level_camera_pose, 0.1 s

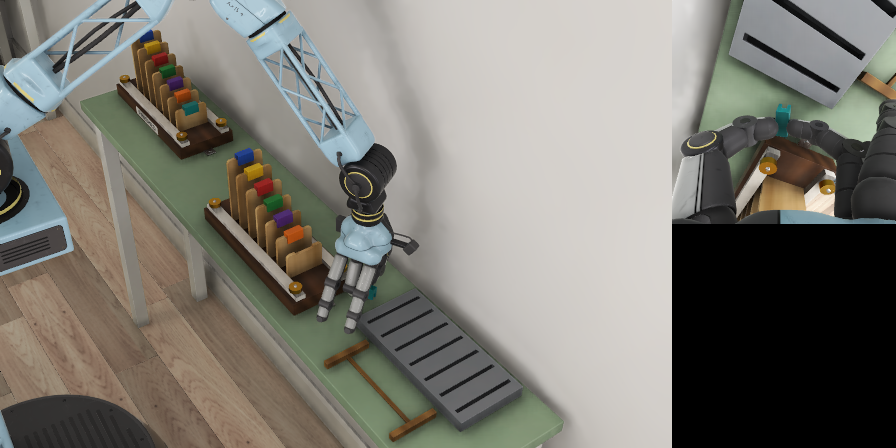R 61 1237 1312, 1 100 0, -51 1 -86, 9, tips 0 -19 158, 30 118 163, 0 13 160, -30 117 163. Base. Camera 1284, 0 63 77, 100 0 0
R515809578501600500449501414009t500500500i500500500m500500500r500500500 B500500500

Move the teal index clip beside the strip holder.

R507807570500600500463500407000t500505497i500498501m500491496r500498501
